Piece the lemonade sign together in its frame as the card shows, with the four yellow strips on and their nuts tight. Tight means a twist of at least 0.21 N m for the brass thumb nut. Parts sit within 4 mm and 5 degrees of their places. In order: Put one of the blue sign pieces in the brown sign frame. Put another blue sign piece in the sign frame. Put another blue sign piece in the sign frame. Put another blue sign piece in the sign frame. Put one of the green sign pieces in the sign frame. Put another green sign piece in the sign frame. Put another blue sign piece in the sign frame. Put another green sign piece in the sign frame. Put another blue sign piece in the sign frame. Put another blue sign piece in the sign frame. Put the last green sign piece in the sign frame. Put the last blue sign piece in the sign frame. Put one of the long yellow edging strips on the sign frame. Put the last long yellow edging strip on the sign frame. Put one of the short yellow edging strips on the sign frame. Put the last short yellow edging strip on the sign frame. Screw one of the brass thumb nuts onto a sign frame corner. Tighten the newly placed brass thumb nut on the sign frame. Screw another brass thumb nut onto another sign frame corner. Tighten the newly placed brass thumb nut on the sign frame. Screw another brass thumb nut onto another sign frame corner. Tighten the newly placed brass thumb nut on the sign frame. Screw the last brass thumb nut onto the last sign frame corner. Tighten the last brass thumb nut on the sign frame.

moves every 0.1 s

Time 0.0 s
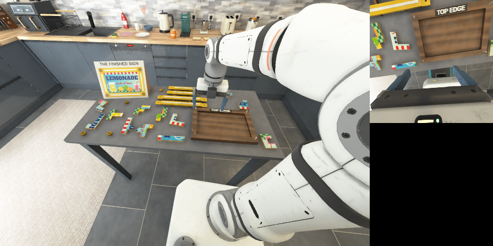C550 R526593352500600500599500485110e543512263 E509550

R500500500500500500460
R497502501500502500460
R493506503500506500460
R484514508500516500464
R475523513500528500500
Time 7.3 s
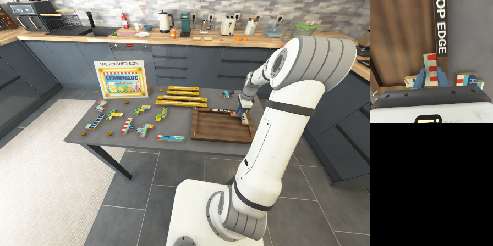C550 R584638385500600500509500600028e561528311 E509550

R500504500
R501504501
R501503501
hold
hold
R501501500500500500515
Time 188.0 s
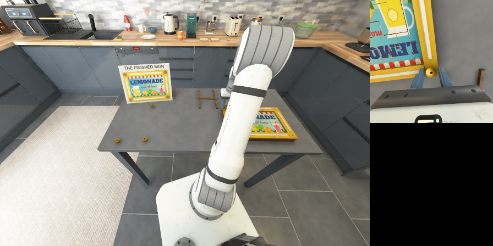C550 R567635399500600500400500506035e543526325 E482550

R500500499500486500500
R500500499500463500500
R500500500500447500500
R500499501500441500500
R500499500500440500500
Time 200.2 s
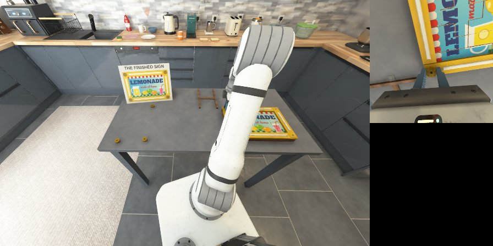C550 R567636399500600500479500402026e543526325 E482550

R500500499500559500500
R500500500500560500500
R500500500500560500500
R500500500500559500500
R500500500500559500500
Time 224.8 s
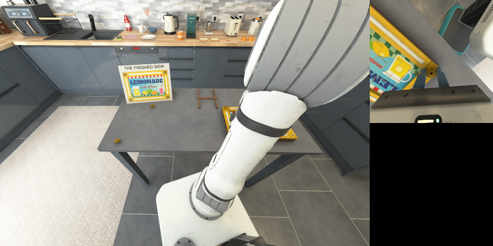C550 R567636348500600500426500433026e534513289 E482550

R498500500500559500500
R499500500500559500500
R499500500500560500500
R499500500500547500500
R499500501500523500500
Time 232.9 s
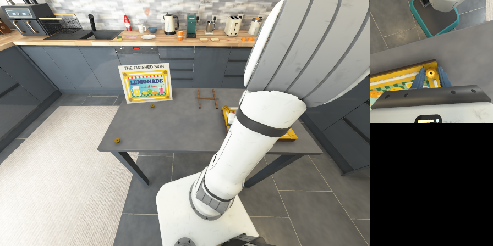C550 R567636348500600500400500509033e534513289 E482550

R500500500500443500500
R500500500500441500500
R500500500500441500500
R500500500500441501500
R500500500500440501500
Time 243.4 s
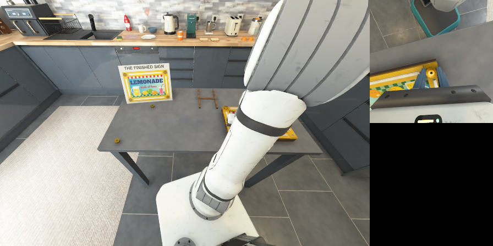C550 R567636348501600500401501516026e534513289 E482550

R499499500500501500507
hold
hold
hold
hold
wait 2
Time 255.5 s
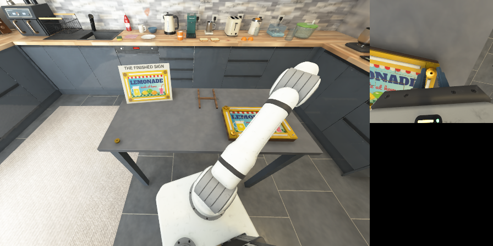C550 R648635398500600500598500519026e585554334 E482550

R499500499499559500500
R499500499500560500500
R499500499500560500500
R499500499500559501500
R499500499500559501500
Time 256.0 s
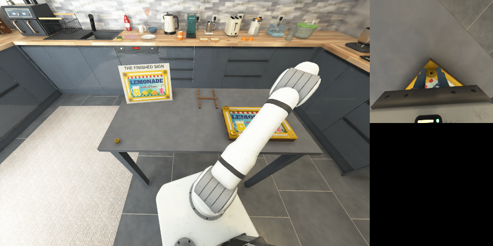C550 R648635398500600501561500421026e585554333 E482550

R499500499500559501500
R498500499500560501500
R498500499500560500500
R498500500500559500500
R498500500500559501500
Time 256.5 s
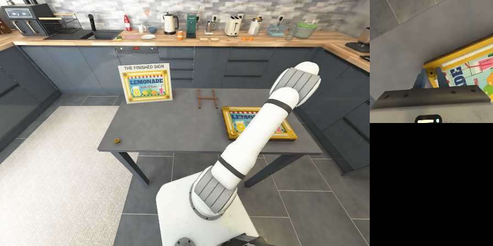C550 R648635398501600500466500406026e584554333 E482550

R499500500500559501500
R499500500500559500500
R499500500500560500500
R499500500500560500500
R499500500500559500500
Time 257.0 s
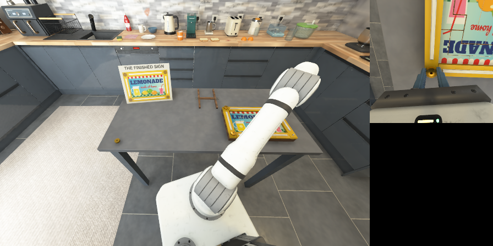C550 R648635398500600500401500488026e585554334 E482550

R499500500500555500500
R500500500500535500500
R500500500500513500500
hold
hold
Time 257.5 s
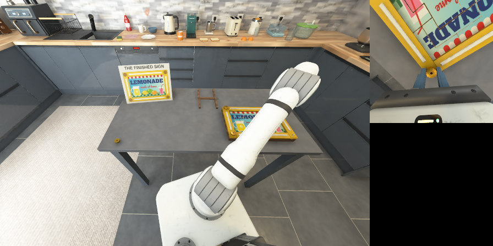C550 R648635398500600500413500550026e585554334 E482550

R500500500500500500515
R500500500500500500508
hold
hold
R500500500500496500500
R500500500500475500500
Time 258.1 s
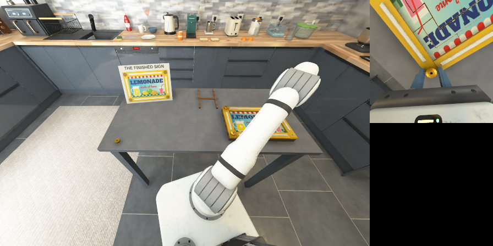C550 R648635398500600500413500549034e585554334 E482550

R500500500500453500500
R500499500500443500500
R500499500500441500500
R500500500500441500500
R500500500500441501500
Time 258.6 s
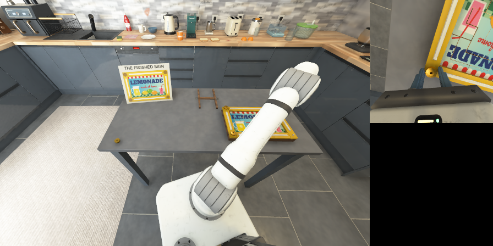C550 R648635398500600500412500453034e585554334 E482550

R500500500500441501500
R500500500500440500500
R500500500501440500500
R500499500500441500500
R500500499500441500500
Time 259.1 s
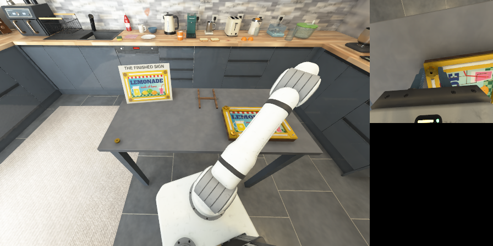C550 R648635398500600500503500400034e585554334 E482550

R499500500500441500500
R500500500500441500500
R500500500500440500500
R500500500500440500500
R500499500500441500500
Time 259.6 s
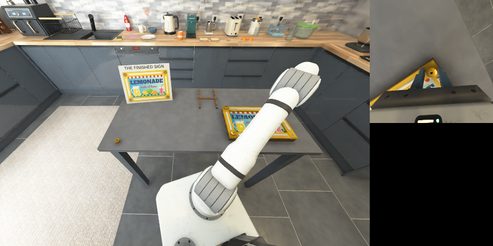C550 R648635398500600500591500459034e585554334 E482550

R500499500500441500500
R500500500500441500500
R500500500500441500500
R500500500500440500500
R500500500500440500500
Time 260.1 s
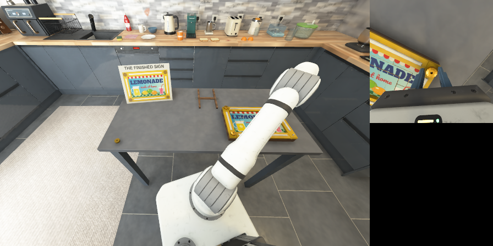C550 R648635398500600500578500563034e585554334 E482550

R500500500500441500500
R500500500500441500500
R500500500500441500500
R500500500501441500500
R500500500501445500466
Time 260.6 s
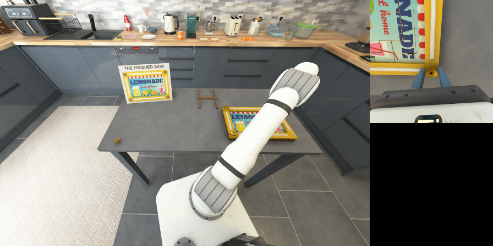C550 R648635398500600500490500599034e585554334 E482550

R500499499500465500500
R500499500500487500500
hold
R500500500
hold
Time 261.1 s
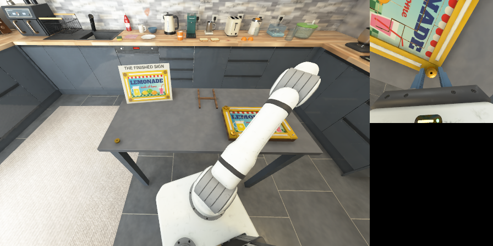C550 R648635398500600500450500587034e585554334 E482550

hold
hold
R500500500500504500500
R500500500500524500500
R500500500500547500500
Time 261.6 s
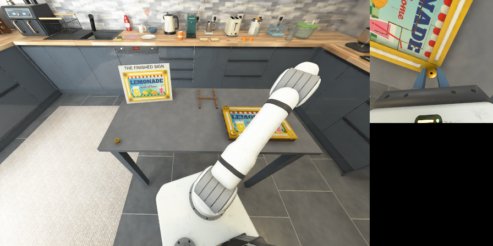C550 R648635398500600500463500593026e585554334 E482550

R500500500500557500500
R500500500499559500500
R500500499499560500500
R500500499500560500500
R500500499499559500500
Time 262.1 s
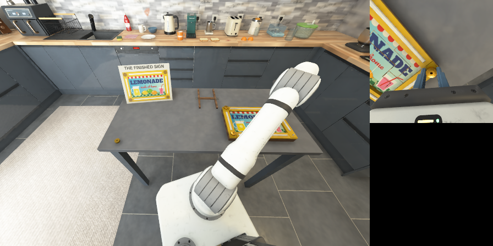C550 R648635398500600501566499575026e585554333 E482550

R500500499499559500500
R500500499500559500500
R500500499500559500500
R499500499500560500500
R499500499500560500500
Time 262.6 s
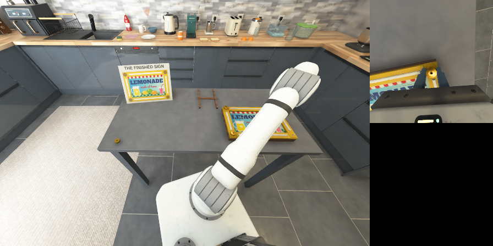C550 R648635398500600500597500475026e585554333 E482550

R499500499500559501500
R499500499500559501500
R499500499500560501500
R499500499500560501500
R499500499500559500500
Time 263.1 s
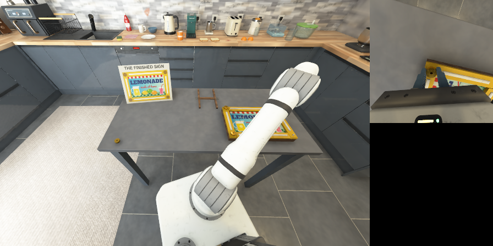C550 R648635398500600500521500402026e585554334 E482550

R499500499500559500500
R499500500500559501500
R499500500500560500500
R499500500500560500500
R499500500500559500500
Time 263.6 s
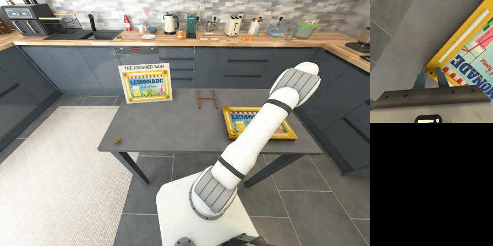C550 R648636398500600500422500438026e585554334 E482550

R499500500500559500500
R499500500500559500500
R499500500500559500500
R499500500500556500500
R500500500500535500500
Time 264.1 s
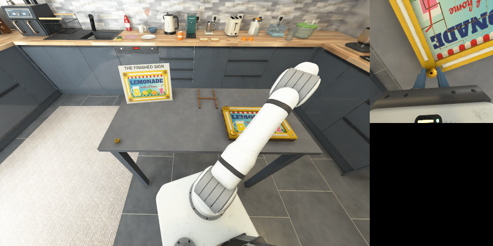C550 R648636398500600500408500540026e585554334 E482550

R500500500500513500500
hold
hold
R500500500500500500515
R500500500500500500508
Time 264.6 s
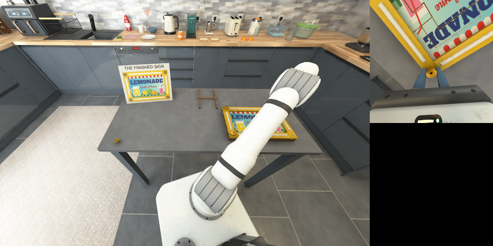C550 R648636398500600500414500550026e585554334 E482550

hold
hold
hold
hold
hold
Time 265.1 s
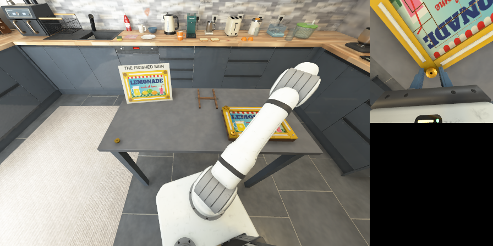C550 R648636398500600500414500550034e585554334 E482550

hold
R500499500500496500500
R500499500500475500500
R500500500500453500500
R500500500500443500500
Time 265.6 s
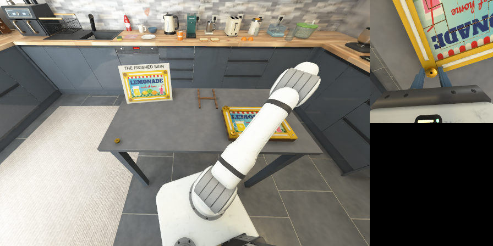C550 R648635398500600500404500527034e585554334 E482550

R500500500500441500500
R500500500500440500500
R499500500500440500500
R499500500500441500500
R500499500500441501500
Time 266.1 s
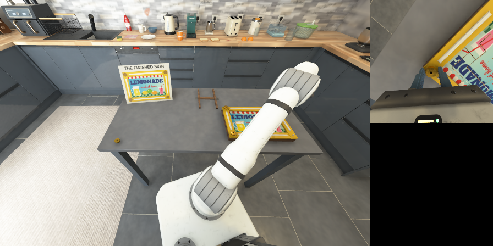C550 R648636398500600500433500426034e585554334 E482550

R501499500500441501500
R500500499500441500500
R500500500500441500500
R500500500500440500500
R500501500500440500500
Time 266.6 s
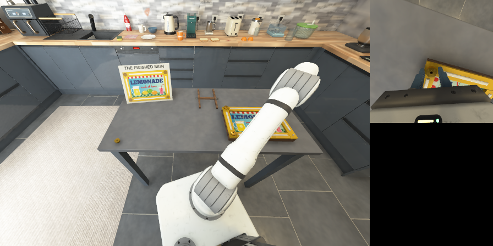C550 R648636398500600500546500411034e585554334 E482550

R500500500500441500500
R500499500500441500500
R500500500500441500500
R500500499500441500500
R500499500500440500500
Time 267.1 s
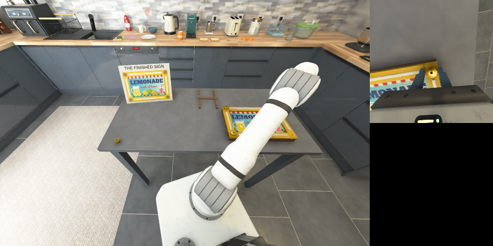C550 R648636398500600500600500501034e585554334 E482550

R500499500500440500500
R499500500500441500500
R500500500500441500500
R500500500500441500500
R500500500500441500500
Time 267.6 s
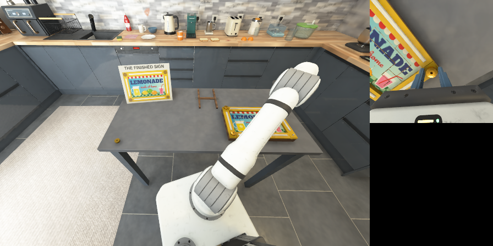C550 R648636398500600500544500590034e585554334 E482550

R500500500500441500500
R500500500500440500500
R500500500500444500466
R500499500500465500500
hold
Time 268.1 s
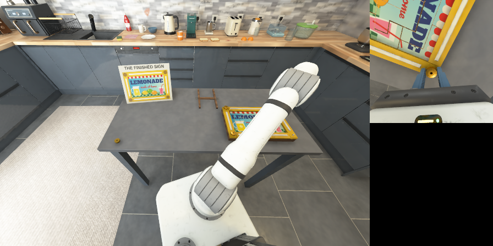C550 R648636398500600500451500587027e585554334 E482550

hold
R500500500500504500500
R500500500500524500500
R500500500500547500500
R500500500500558500500
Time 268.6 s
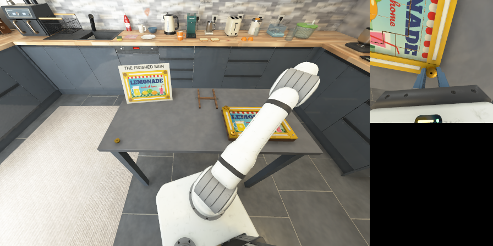C550 R648636398500600500483500599026e585554334 E482550

R500500500500559500500
R500500499500559500500
R500500499500559500500
R500500499500560500500
R500500499500560500500
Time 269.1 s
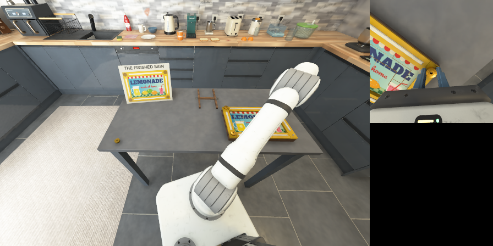C550 R648636398500600500581500559026e585554334 E482550

R500500499500559500500
R500500499500559500500
R500500499499560500500
R499500499499560500500
R499500499499559500500
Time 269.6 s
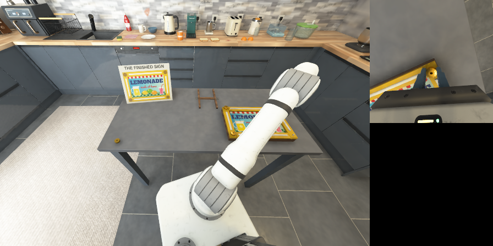C550 R648636398500600500589500454026e585554334 E482550

R499500499499559500500
R499500499499559500500
R499500499499559500500
R499500499499560500500
R499500499499560500500
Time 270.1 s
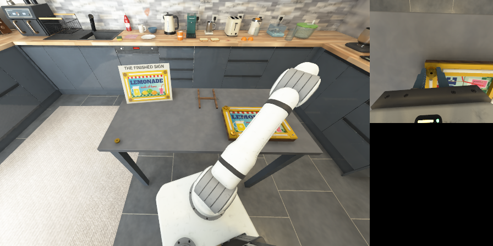C550 R648636398500600501499501400026e585554334 E482550

R499500499500559500500
R499500500500559500500
R499500500500559500500
R499500500500559500500
R499500500500560500500
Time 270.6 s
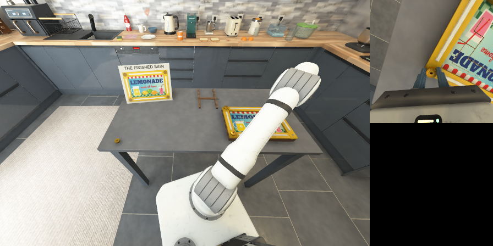C550 R648636398500600500410501456026e585554334 E482550

R499500500500560500500
R499500500500559500500
R499500500500555500500
R500500500500535500500
R500500500500513500500
